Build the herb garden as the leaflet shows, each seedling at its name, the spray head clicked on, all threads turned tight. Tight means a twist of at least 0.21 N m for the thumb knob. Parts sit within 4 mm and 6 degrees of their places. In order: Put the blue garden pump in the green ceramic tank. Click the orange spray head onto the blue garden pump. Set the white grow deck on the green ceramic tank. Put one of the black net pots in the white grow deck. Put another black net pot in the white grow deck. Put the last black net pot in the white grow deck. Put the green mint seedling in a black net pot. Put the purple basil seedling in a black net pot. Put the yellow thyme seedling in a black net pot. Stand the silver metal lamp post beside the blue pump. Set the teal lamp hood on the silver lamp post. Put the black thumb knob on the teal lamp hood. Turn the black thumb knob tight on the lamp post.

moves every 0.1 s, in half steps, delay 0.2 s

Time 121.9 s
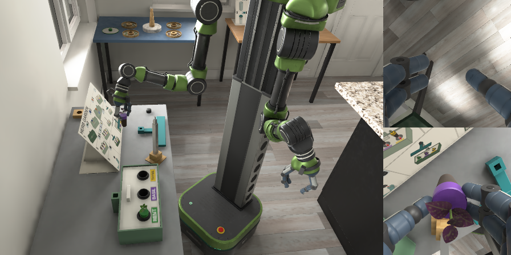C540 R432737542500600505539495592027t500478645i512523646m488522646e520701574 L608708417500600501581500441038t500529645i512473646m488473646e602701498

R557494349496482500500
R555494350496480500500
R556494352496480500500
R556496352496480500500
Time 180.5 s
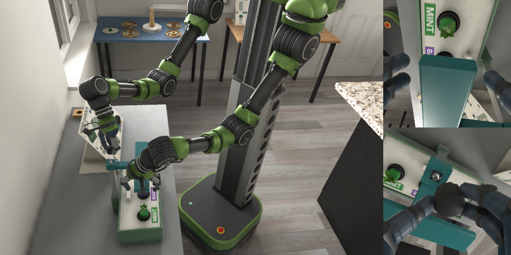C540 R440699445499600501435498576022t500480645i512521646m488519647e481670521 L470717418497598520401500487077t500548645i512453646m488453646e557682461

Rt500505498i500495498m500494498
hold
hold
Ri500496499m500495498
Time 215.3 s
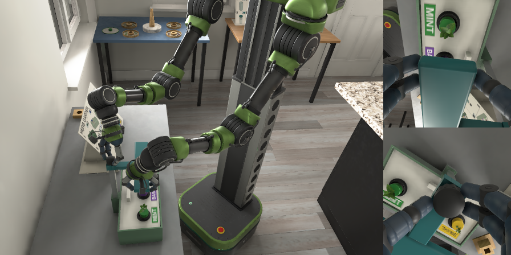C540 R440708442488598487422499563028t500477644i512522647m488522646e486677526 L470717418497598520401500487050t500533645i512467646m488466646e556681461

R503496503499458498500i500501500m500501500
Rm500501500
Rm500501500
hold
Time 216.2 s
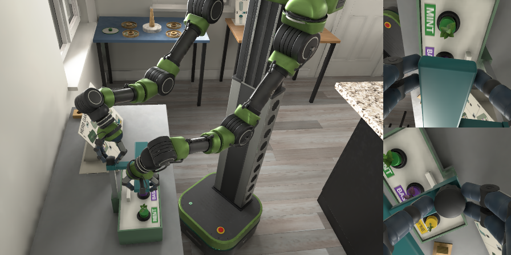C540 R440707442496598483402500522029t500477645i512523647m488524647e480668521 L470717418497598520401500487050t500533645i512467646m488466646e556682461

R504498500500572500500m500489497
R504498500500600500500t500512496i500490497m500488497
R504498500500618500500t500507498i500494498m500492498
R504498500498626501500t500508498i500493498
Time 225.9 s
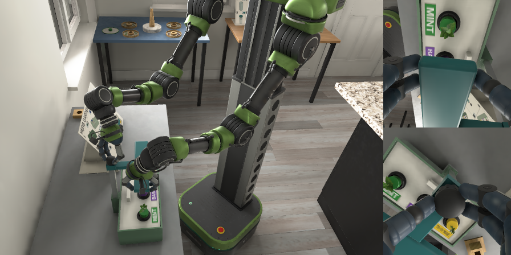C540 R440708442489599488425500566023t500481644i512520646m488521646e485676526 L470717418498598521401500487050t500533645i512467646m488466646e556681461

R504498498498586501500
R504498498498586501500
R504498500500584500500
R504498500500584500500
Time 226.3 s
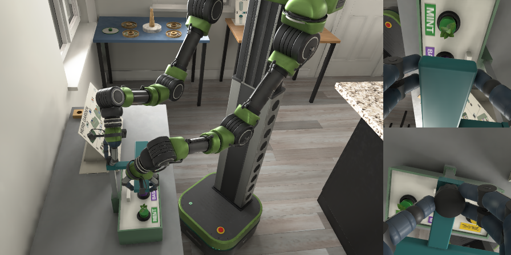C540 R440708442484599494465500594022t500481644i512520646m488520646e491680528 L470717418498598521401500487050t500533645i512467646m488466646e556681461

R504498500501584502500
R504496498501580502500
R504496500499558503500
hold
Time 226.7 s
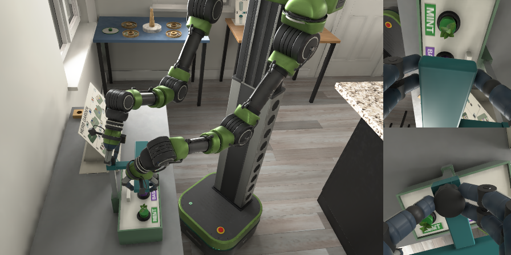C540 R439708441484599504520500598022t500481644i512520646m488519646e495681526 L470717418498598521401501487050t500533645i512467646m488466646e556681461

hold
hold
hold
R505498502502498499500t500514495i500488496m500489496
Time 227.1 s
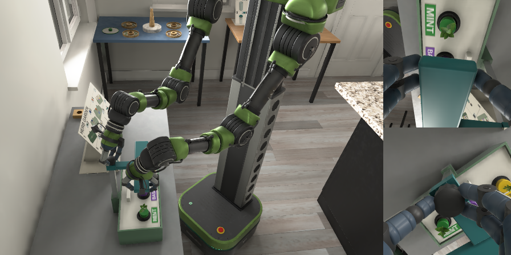C540 R439708441484599506538501592022t500480644i512520646m488520646e496681525 L470717418498598521401501487050t500533645i512467646m488466646e556681461

R505498502502490499500t500505499i500496499m500496499
R505498502502470499500t500499500i500501500m500501500
R506498504502446499500t500498500i500502500m500502500
R504498505502416499500
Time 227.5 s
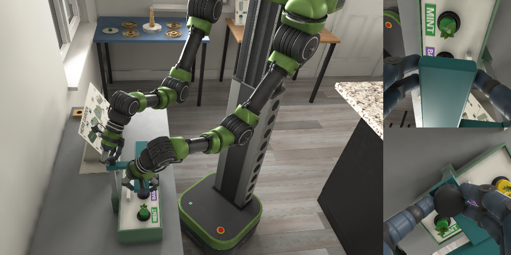C540 R439707441484599506536500593024t500480645i512521646m488520646e496681525 L470717418498598521401501487050t500533645i512467646m488466646e556681461

R502498506500394500500
R501498506498378501500
R500498504497372499500
R500498504499372498500t500501499
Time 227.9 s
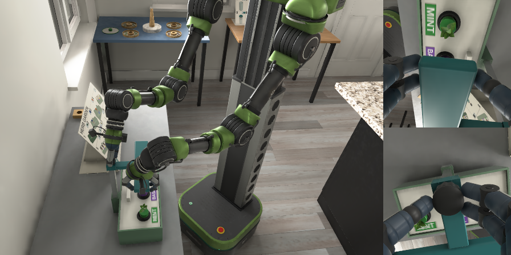C540 R440708442483598499488499599028t500477645i512523647m488522646e494681527 L470717418498598521401501487050t500533645i512467646m488467646e556681461

R499498503499372498500
R499496503499372498500
R499496503499378498500
R502496504501414497500
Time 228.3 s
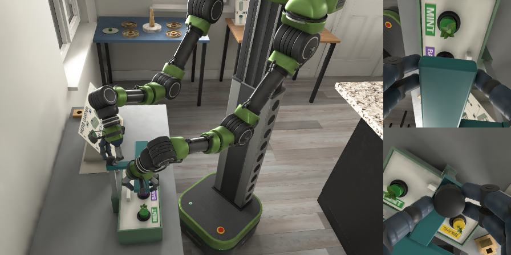C540 R440708442488598487424499564027t500478644i512523646m488522646e486677526 L470717418498598521401501487050t500533645i512467646m488466646e556681461

R503496503501454497500
hold
hold
hold
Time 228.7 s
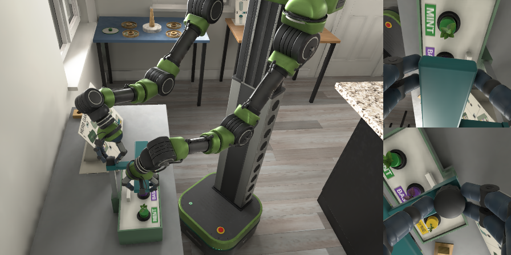C540 R440707442496598483403500523028t500478644i512523646m488523646e480669521 L470717418498598521401501487050t500533645i512467646m488466646e556681461

R501498502500502500500t500501502i500496500m500501500
R501500502500510500500i500500501
R503500501500530500500t500502501i500501500
R503500503500552500500t500502499i500497499m500497499
R504498500501570502500t500508497i500492498m500492498
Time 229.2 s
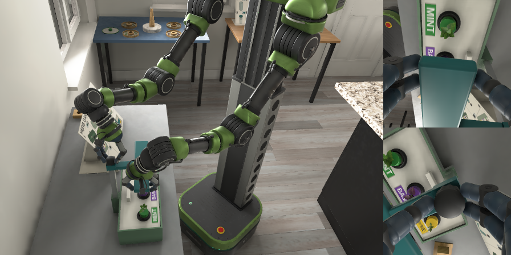C540 R440707442496599483403500523027t500478645i512522647m488523647e479668521 L470717418498598521401501487050t500533645i512467646m488466646e556681461

R504498500500580500500t500513494i500488496m500487496
R504496500498584501500t500514495m500489497
R504496500498584501500t500515494i500488496m500488496
R504496500498584501500t500516493i500486495m500486495
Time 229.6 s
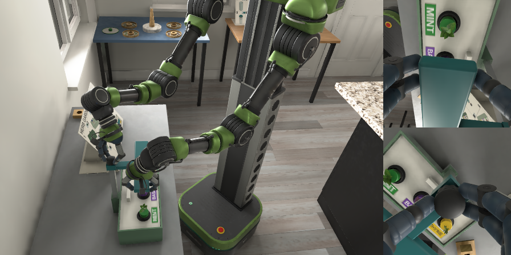C540 R440708442491599486417500556023t500480644i512520646m488521646e484674524 L470717418498598521401501487050t500533645i512467646m488466646e556681461

R504496500498584501500t500518492i500485494m500485495
R504496500498586501500
R504494500499586503500m500485495
R506494499501586502500
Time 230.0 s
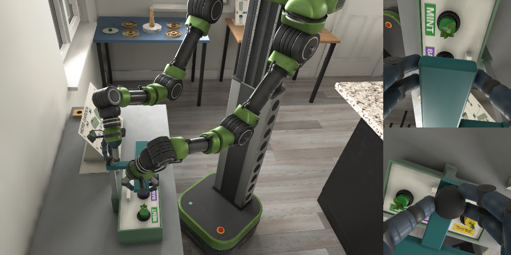C540 R439708442485599493459500591022t500481644i512519646m488521646e491680528 L470717418498598521401501487050t500533645i512467646m488466646e556681461

R506494499501584502500
R506494499498584501500
R506494499498580501500
R506494499499558503500
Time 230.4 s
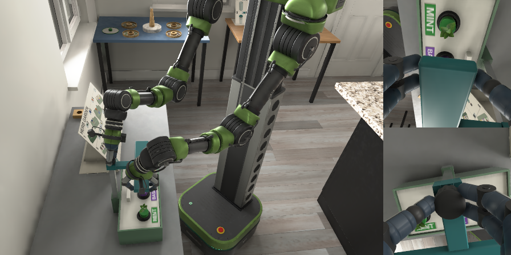C540 R439708442483599501502499600021t500481644i512519646m488520646e494681527 L470717418498598521401501487050t500533645i512467646m488466646e556681461

hold
hold
hold
R507494501500502500500
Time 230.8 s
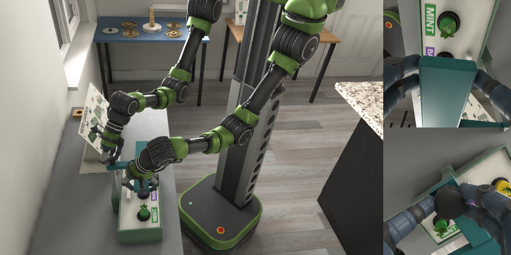C540 R439708441484599506537500593021t500481644i512519646m488520646e496681525 L470717418498598521401501487050t500533645i512467646m488466646e556681461

hold
hold
hold
R503498503
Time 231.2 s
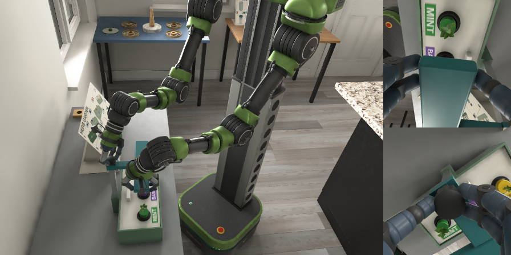C540 R439708441484599507539500592021t500481644i512519646m488520646e496681525 L470717418498598521401501487050t500533645i512467646m488466646e556681461

hold
hold
hold
R503498501
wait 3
R505496502500498500500t500512496i500489497m500490497
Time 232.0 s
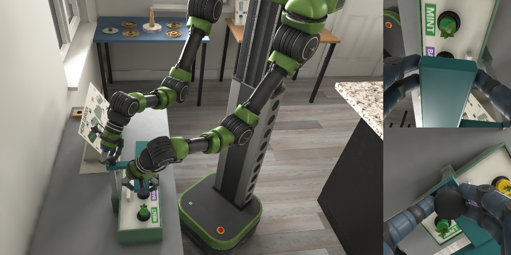C540 R439708441484599507539500592021t500481644i512519646m488520645e496681525 L470717418498598521401501487050t500534645i512467646m488467646e556681461

R510494502500490500500t500504499i500497499m500497499
R510494502500470500500t500499500i500501500m500501500
R508494503500446500500t500499500i500502500m500502500
R507496506500416500500
R505496507500394500500t500501499
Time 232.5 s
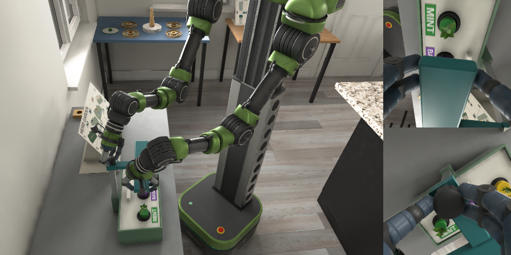C540 R439708441484599506533500594024t500479645i512520646m488520646e496681526 L470717418498598521401501487050t500534645i512467646m488467646e556681461

R502496506498378501500i500499499m500499500
R500498504497374499500t500502499i500498499m500499500
R499498503497372499500t500502499
R499498503499372498500t500502499
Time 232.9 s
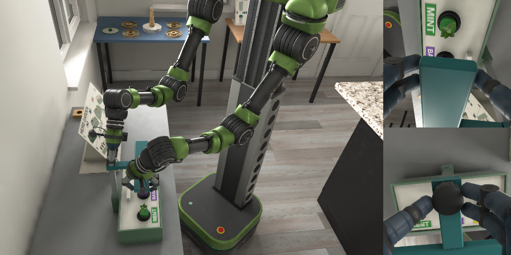C540 R440708442483598498479499598027t500478644i512522646m488522646e493681528 L470717418498598521401501487050t500534645i512467646m488467646e556681461

R499496503499372498500t500502499i500497499
R499496503501378497500
R501496502499414498500t500502500
R503496501499454498500i500497500
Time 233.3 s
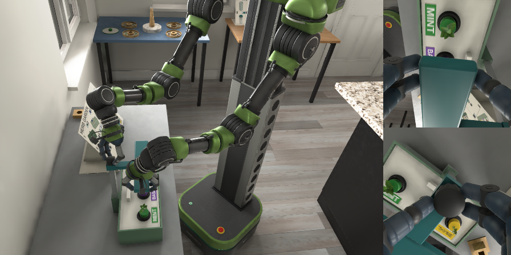C540 R440708442489598486418499557026t500479644i512522646m488521646e484675525 L470717418498598521401501487050t500534645i512467646m488467646e556681461

Rt500503500
Ri500496500
Ri500496499
hold
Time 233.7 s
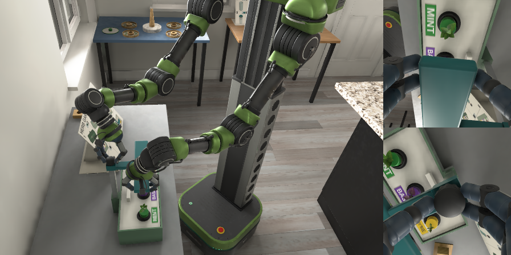C540 R440708442496598483402500522026t500479644i512522646m488521646e480669521 L471717418498598521401501487050t500534645i512467646m488467646e556681461

Rt500505499i500494499m500496499
R501498502500504500500t500513496i500489497m500489497
R503498501500518500500t500520492i500483494m500484495
R503498503500540500500t500519492
R503498501500562500500t500514495i500487496m500489497
R503498501500576500500t500515495i500486496m500488497
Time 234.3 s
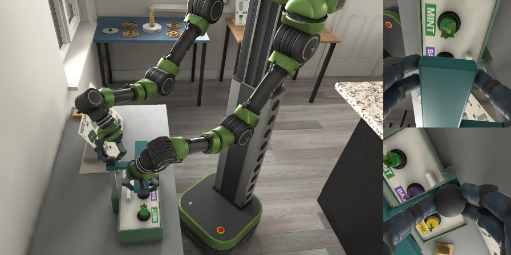C540 R440708442496598483404500527022t500481644i512521646m488520646e481670522 L470717418498598521401501487050t500534645i512467646m488467646e556681461

R503498501500582500500t500517493i500485495m500486495
R504498500500584500500t500519492i500483494m500484495
R504498500498576501500
R503498501498558501500
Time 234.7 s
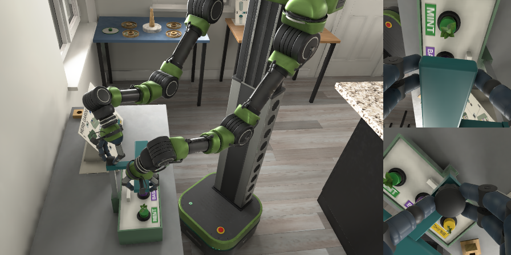C540 R440708442490599487420500560022t500481644i512521646m488520646e484675525 L470717418498598521401501487050t500534645i512467646m488467646e556681461

R505498502498542501500m500483494
R503498503500488500500 L503498503500500500500
hold
hold
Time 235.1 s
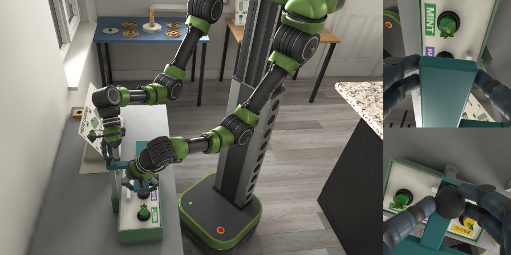C540 R439708442486599491448500585022t500481644i512519646m488521646e489679528 L470717418498598521401501487050t500534645i512467646m488467646e556681461

hold
hold
R504496500500512500500t500521491i500483494m500481493
R506496499500524500500t500523490i500482493m500480492
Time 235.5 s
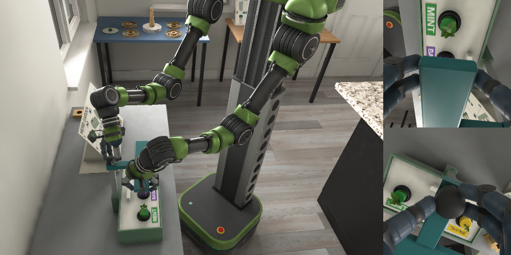C540 R439708442487599490439500579022t500481644i512520646m488520646e487678527 L470717418498598521401501487050t500534645i512467646m488467646e556681461

R506494499501534502500
R507496501501534502500i500481493m500479492
R507496501498526501500
Rm500478491
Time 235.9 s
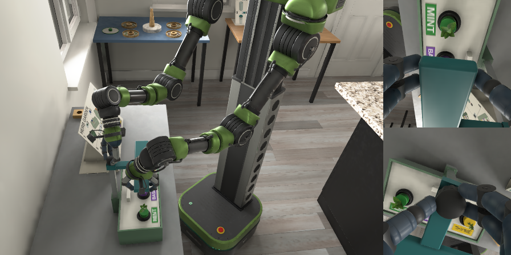C540 R439708441486599491448500585021t500482644i512520646m488521646e489679527 L470717418498598521401501487050t500534645i512467646m488467646e556681461

hold
hold
R503498503500500500500
hold
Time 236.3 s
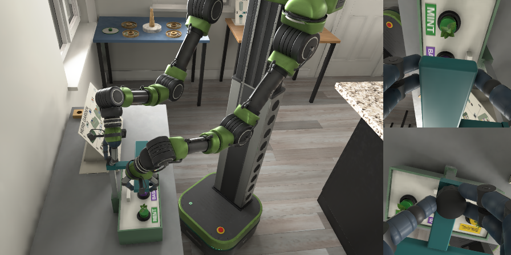C540 R439708441484598492457500590021t500482644i512520646m488521646e490680528 L470717418498598521401501487050t500534645i512467646m488467646e556681461

hold
L503498501
R503498501500500500500
hold
hold
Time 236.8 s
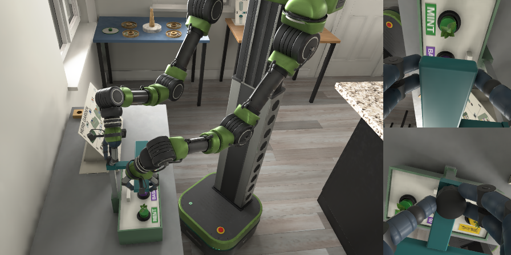C540 R439708441484598492457500590021t500482644i512519646m488521646e490680528 L470717418498598521401501487050t500534645i512467646m488467646e556681461

hold
R503498501500500500500
hold
hold
hold
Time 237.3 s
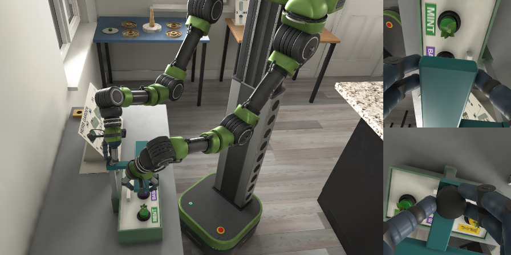C540 R439708441484598492456500590021t500482644i512519646m488521646e490680528 L470717418498598521401501487050t500534645i512467646m488467646e556681461

hold
Rt500512495i500489496m500487495
Rt500501500i500499500m500499500
Rt500499500i500501500m500501500
Rt500498500i500502500m500502500
Rt500497500i500503500m500503500
Rt500494500i500506500m500505500
Rt500493501i500506500m500505500
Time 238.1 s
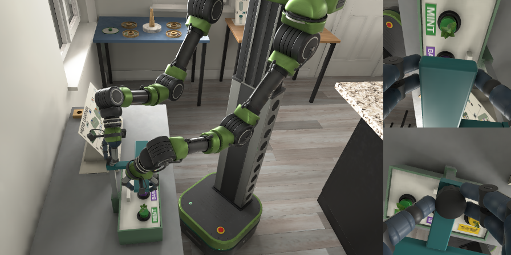C540 R439708441484598492456500590026t500479644i512522647m488524646e490680528 L470717418498598521401501487050t500534645i512467646m488467646e556681461

Rm500503500
Rt500497501i500502500m500501500
Rt500498501
R503498503500502500500
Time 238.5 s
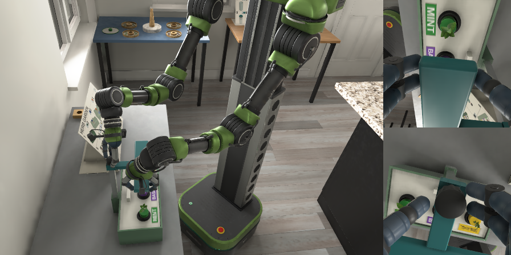C540 R439708441484598492456500590039t500472645i512528647m488528647e490680528 L470717418498598521401501487050t500534645i512467646m488467646e556681461

R505496502500504500500
R507494501500506500500
hold
R503496503
hold
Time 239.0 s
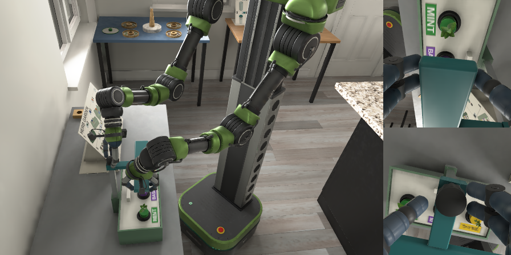C540 R440707441484598493458500591040t500471646i512528647m488528647e490680528 L470717418498598521401501487050t500534645i512467646m488467646e556681461

hold
R501470502t500493500i500507500m500507500 Lt500492498i500506499m500506499
R501436502t500484500i500515500m500515500 Lt500499500i500501500m500501500
R503390501t500477500i500523500m500523500 Lt500501500i500499500m500499500
R503368501t500482500m500519500 L503494501t500502500i500497500m500497500
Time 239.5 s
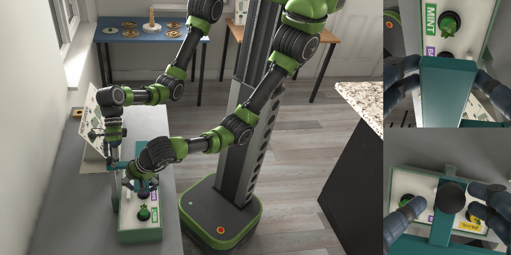C540 R440705441484598493458500591047t500467646i512532647m488531647e490680528 L470717418498598521401501487050t500534645i512467646m488467646e556681461

R503374501 L503472501t500503500i500496500m500496500
R501400502 L504446498t500507500i500493500m500493500
R502440504 L515428478t500516500i500485500m500485500
Ri500501500 L531428452t500516500i500485500m500485500
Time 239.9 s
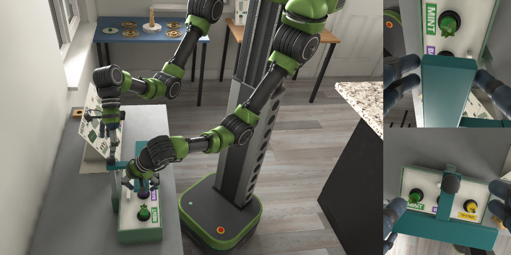C540 R440685441484598493458500591088t500447646i512551647m488552647e486674523 L470715418498598521401501487057t500538645i512463646m488463646e556681460

L552448419t500511500i500489500m500489500
L564474401t500504500
L560494407
L549500427
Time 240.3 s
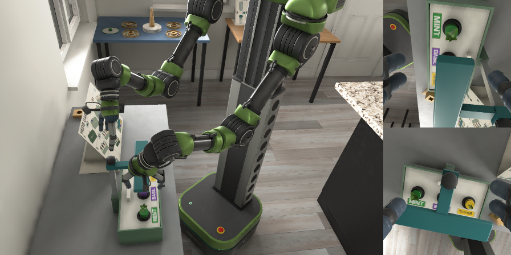C540 R440680442484598493458500591089t500447646i512552647m488553647e485672520 L476704409498598521401501487088t500554646i512448646m488448646e555678456

L528500460
L514498483
L504498498
hold
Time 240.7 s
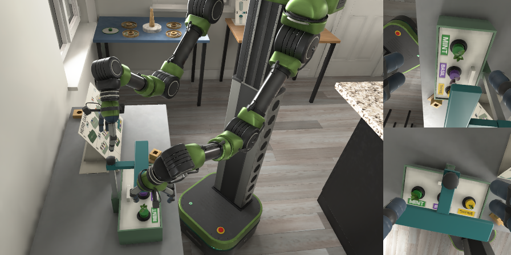C540 R440680441484598493458500591089t500447646i512552647m488553647e485672520 L483704397498598521401501487089t500554646i512447646m488447646e558675449

hold
hold
hold
hold
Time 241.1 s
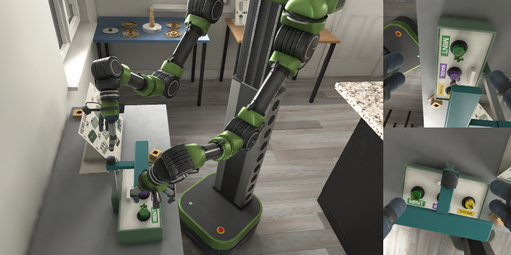C540 R440680441484598493458500591089t500447646i512552647m488553647e485672520 L483704396498598521401501487089t500554646i512447646m488447646e558675448

hold
hold
hold
hold
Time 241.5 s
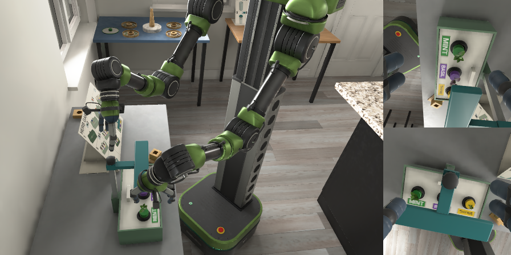C540 R440680441484598493458500591089t500447646i512552647m488553647e485672520 L483704396498598521401501487089t500554646i512447646m488447646e558675448

hold
hold
hold
hold
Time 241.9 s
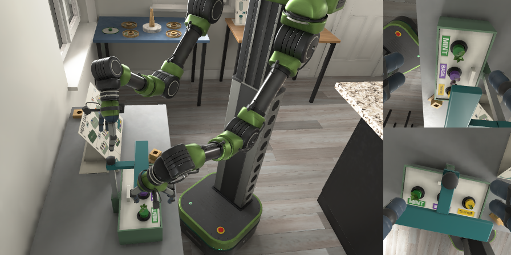C540 R440680441484598493458500591089t500447646i512552647m488553647e485672520 L483704396498598521401501487089t500554646i512447646m488447646e558675448

done
